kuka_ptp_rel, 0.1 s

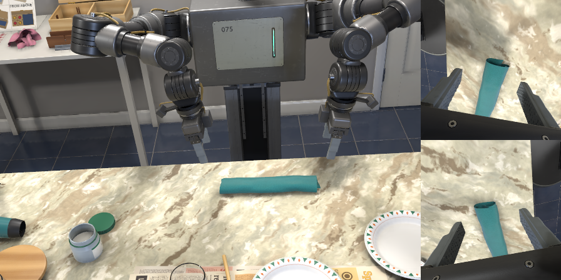R joints 116 26 -106 110 -68 22 88, 492 -133 134, 0 17 -99, -100 2 0, 80. L joints 124 33 -119 111 -60 25 78, 498 202 133, -1 -17 -98, 100 -2 -1, 81. Torso joints 720. Base. Camera 1592 17 987, -80 -9 -60, -4 99 -10

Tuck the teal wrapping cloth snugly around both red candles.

END
